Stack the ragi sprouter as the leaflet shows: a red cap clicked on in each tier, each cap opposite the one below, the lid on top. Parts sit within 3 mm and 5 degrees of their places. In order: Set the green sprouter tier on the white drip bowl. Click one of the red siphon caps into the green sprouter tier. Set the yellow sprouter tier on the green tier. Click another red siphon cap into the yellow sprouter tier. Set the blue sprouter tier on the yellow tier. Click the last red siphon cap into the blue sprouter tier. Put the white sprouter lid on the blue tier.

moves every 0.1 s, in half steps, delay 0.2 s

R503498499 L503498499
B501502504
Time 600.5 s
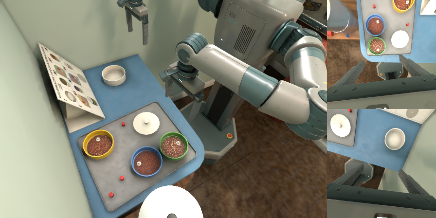C554 R473656474500600500438500578128e501528527 L522651358500600500438500578128e594590312

B504508515
B507517530
B510525544
L509502489 B513532555
R508496495 B515537563
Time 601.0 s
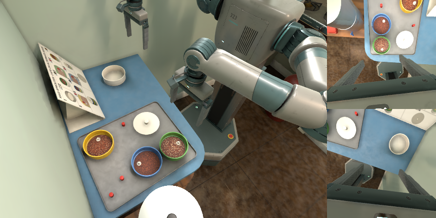C554 R473657461501600499433501574128e499528518 L530651348501600499433501574128e602590307

B516540569
B516540571
B516539570
B514537565
B513533558
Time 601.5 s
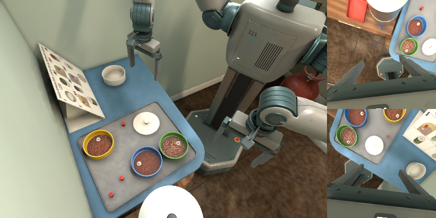C554 R487656403500600500416500555128e497528468 L571652308500600500416500555128e648590288

B511526547
B508519534
B504511519
hold
hold
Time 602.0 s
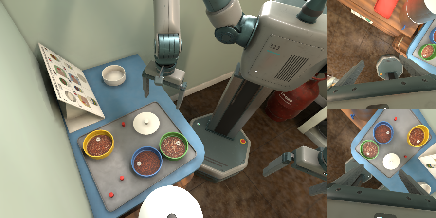C554 R507656366500600501408500539128e505528428 L606652287500600501408499539128e688590282

hold
hold
hold
hold
hold
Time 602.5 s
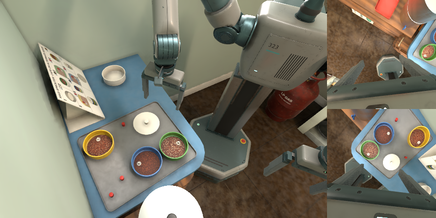C554 R506656366500600500408500539128e505528426 L605651288500600500408500539128e690590282

hold
hold
hold
hold
hold
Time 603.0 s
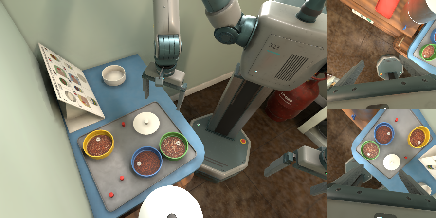C554 R506656366500600500408500539128e505528426 L605651288500600500408500539128e690590281

hold
R501496503
R500496504500502500500
R497494505497504501500
R493492508497504501500
R489490510497506501500
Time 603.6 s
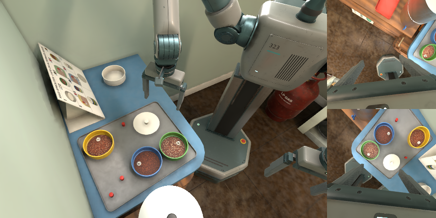C554 R506656366500600500408500539128e505528427 L605651288500600500408500539128e690590281

R486488512497506501500
R484488511496508500500
R482486515496510500500
R481486517494512499500e486512540
R478484517494512499500e484516546
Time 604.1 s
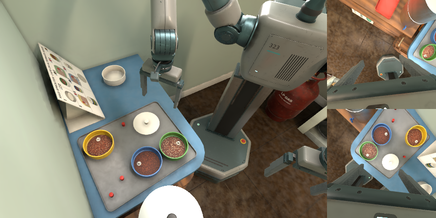C554 R503654368500600498410501543128e505528432 L605651288500600500408500539128e690590281

R476484521494512499500
R477486524495514497500
R478486526493516496500e489520554
R478486526491516495500e486524559
R478488526491516495500e484528563
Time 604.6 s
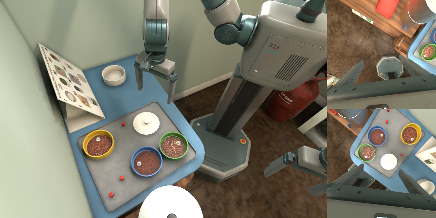C554 R497651372501600493414505551128e503531443 L605651288500600500408500539128e690590281

R478490526491516495500e485530561
R479492527492516493500e485536561
R482494527491516492500e484540563
R487498527492516490500e483544564
R489502526492516490500e482550562
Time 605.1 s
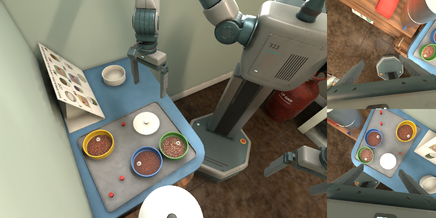C554 R492649377505599485422513561128e500537459 L605651288500600500408500539128e690590281

R490506524490514489500e481556561
R492508521491514488500e480562558
R497512517491512488500e478566554
R501514514492512486500e476572549
R507516509490510485500e476576544
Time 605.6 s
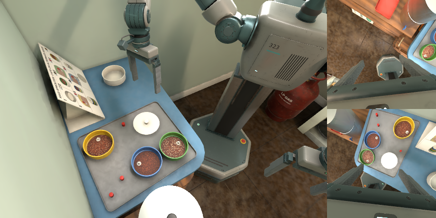C554 R489650383511597477431524569128e496549475 L605651288500600500408500539128e690590281

R511520504491508483500e475580539
R514522499491506483500e473584530
R517522494492506482500e470588524
R521522487492504482500e469590517
R525522482492500482500e468590507
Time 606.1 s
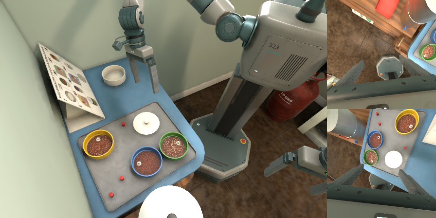C554 R489654384520593469440536571128e492566485 L605651288500600500408500539128e690590281

R529522475493498484500e467590497
R533520471493496484500e467590490
R536518466495494485500e466586480
R538516462495492485500e466582471
R540512459496490486500e466578464
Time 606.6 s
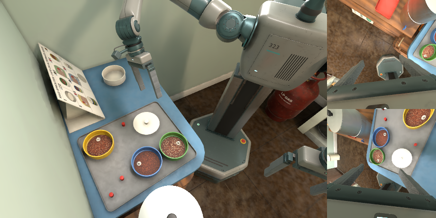C554 R494660380533587463447550569128e485585488 L605651288500600500408500539128e690590281

R541510457498488487500e465574456
R543506454497488489500e467564446
R546502453498486492500e467554441
R546500453500484493500e467546434
R546494453500482496500
